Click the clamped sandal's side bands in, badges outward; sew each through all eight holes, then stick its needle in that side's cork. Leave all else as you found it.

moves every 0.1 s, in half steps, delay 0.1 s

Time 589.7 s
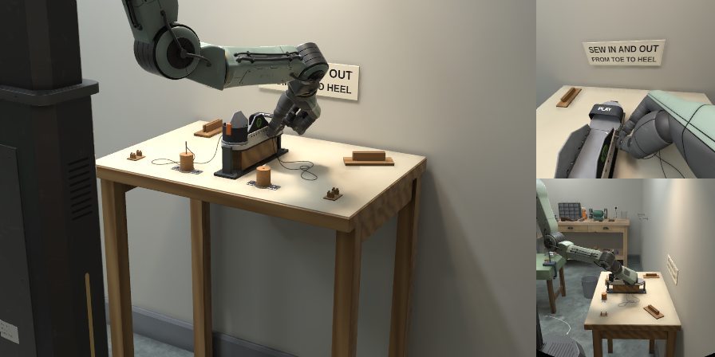C519 R507623697446580525559515579000t520545649i522563651m508553581r486550572e456560606

Rt500496500i499510501r500499506
Ri500504499
Ri500500499
hold
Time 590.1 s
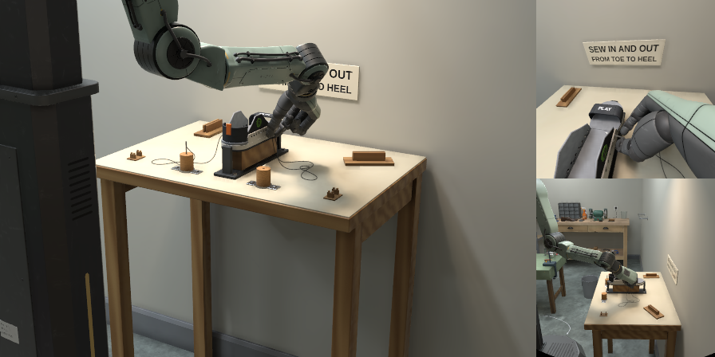C519 R507623697446580525559516579001t519542649i521572651m507552589r486549579e456560606

hold
hold
R506486497500500496500
R510472494497498489500
R506468494492498482500
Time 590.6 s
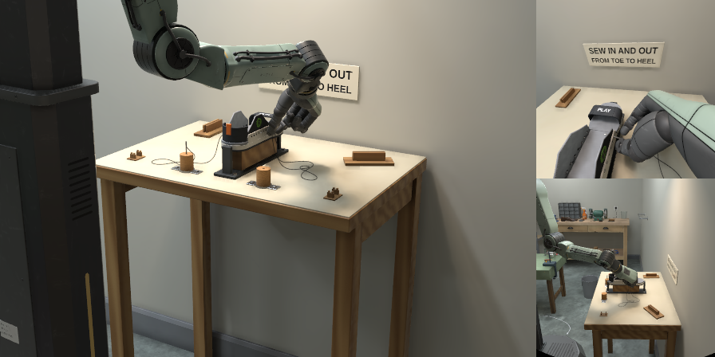C519 R508622697447581525559515579001t520541649i521571650m507552590r486549579e456560605

R498468499491498475500
R495468502489496471500
R496470503489496471500t500501500i500499500
R494472503489496471500
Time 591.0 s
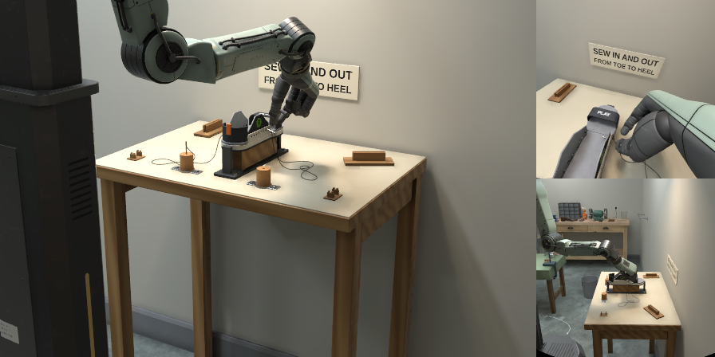C519 R509614696465592517559508580001t520541649i521571650m507552590r486549579e451561603

R488472505489496471500
R481472510489496471500
R474472513490496472500
R471476516490496472500
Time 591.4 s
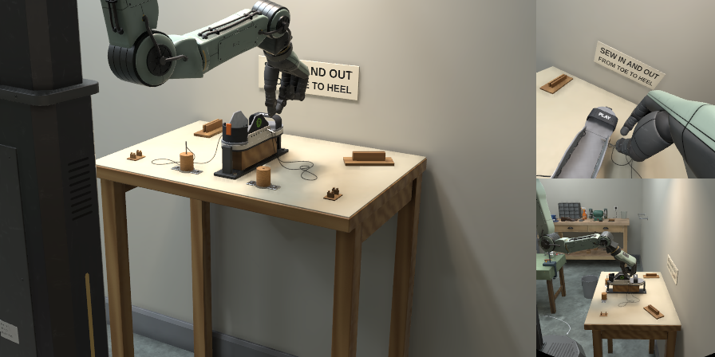C519 R507609697483598509559502581000t520542649i521571650m507552590r486549579e445562602

R471480516490496476500
R483488511494498485500
R494496503
R500500500
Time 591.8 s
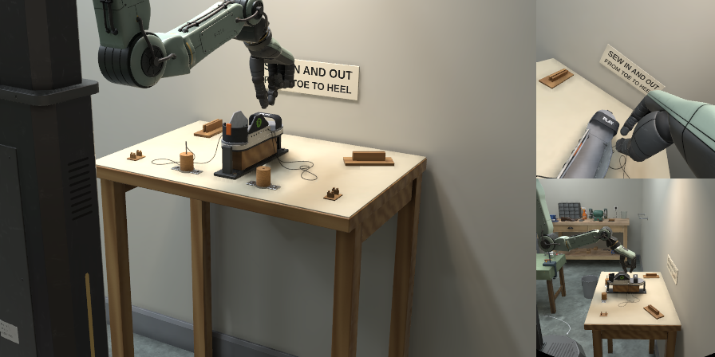C519 R503605700501600503557497582000t520542649i521571650m507552590r486549579e441563601

hold
hold
hold
hold
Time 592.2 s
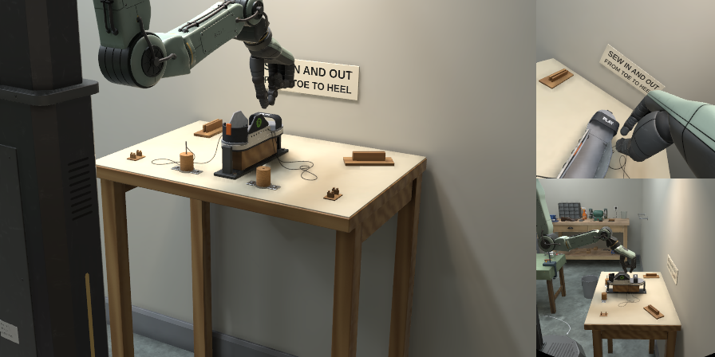C519 R503605700501600503557497582000t520542649i521571650m507552590r486549579e441563601

hold
hold
R484508509497504496500t500502500i500499500
R469516515497508494500t500502499i500498499m500500499r500500499
R475532512498506495500t500502500i500498500m501500500r501500500
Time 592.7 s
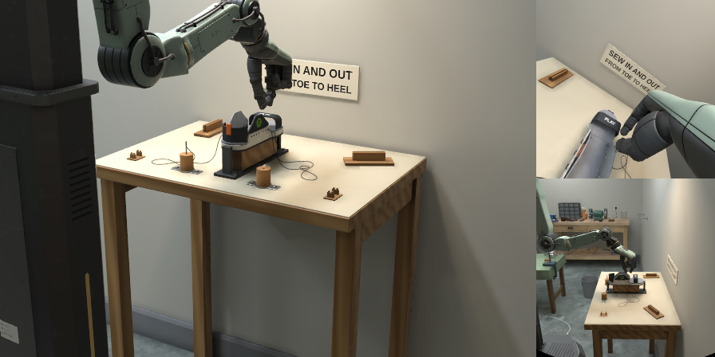C519 R502605700502600503558497582000t520542649i521570650m507552590r486549579e440563601

R491544504t500502500i500498500m500500499
R500546500t500501500i500499500m500500499r500500499
R503540499t499500500m500500501r500500501
R504532497t500499500
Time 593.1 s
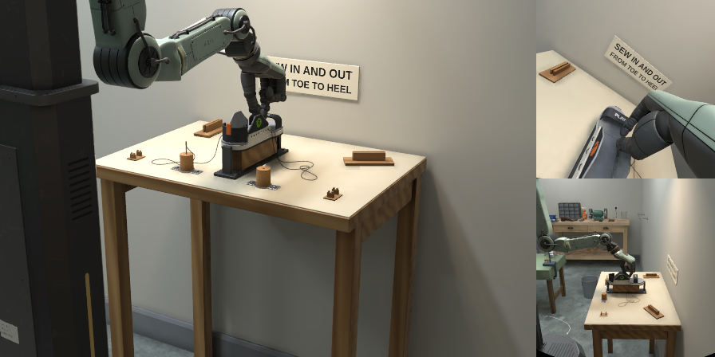C519 R498615702504600501560497580000t520545649i522568650m508552589r487549579e439563600

R504524497r500500501
R501516498
R500508500
R500504500
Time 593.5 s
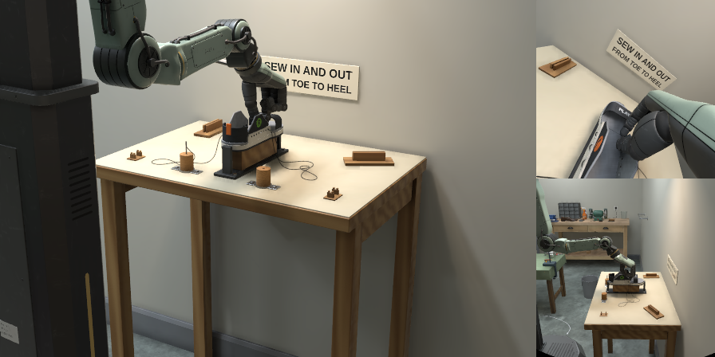C519 R499620701504600502560496580000t520544649i522568650m508552590r487548580e439563599

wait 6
Rt499500500
hold
hold
Rt500503500i500498500
R503500499t500505500i500497500
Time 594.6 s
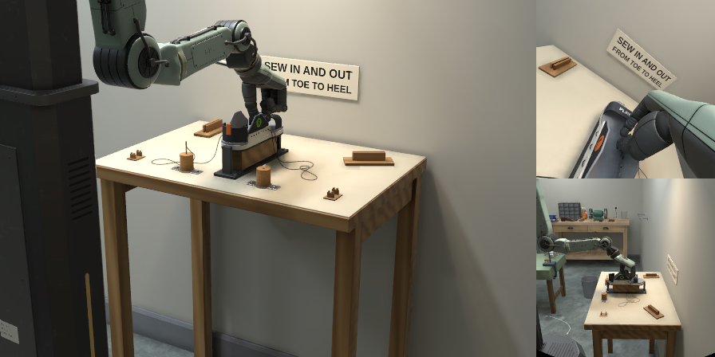C519 R499620701504600502560496580000t519544649i522568650m508552590r487548580e439563599

Ri500496500
R500500500
Rt500502499i500499499m500500499r500500499
Rm500500498r500500498
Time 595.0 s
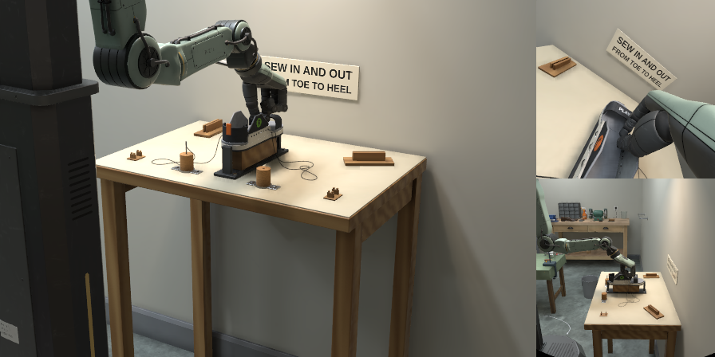C519 R499620701504600502560496580000t519547649i522566650m508552590r487548580e439563599

Rm500500497
Rr500500498
Rt500501500i500499500
hold
hold
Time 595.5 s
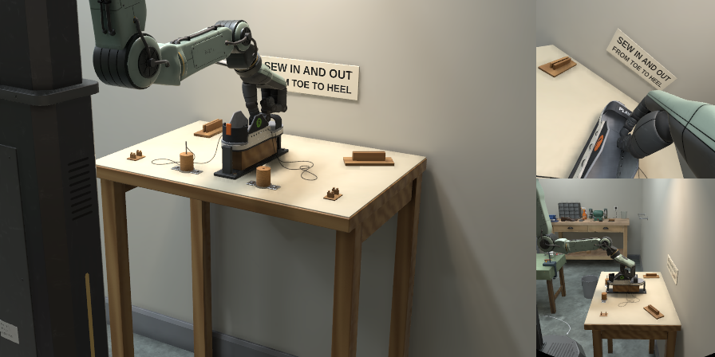C519 R499620701504600502560496580000t519547649i522566650m508552587r487549577e439563599

hold
hold
hold
R496500503t500502499m500500499
R493498505498500499500
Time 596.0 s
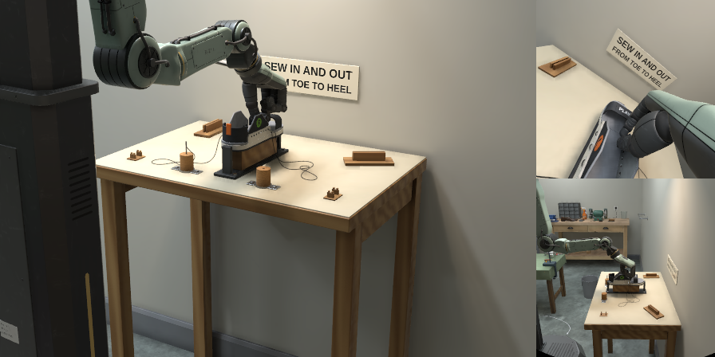C519 R499620701504600502560496580000t519547649i522566650m508552587r487549577e439563599

R490496506498498499500r500500499
R489496508499496497500i500498500
R487498507
R488498505500498500500
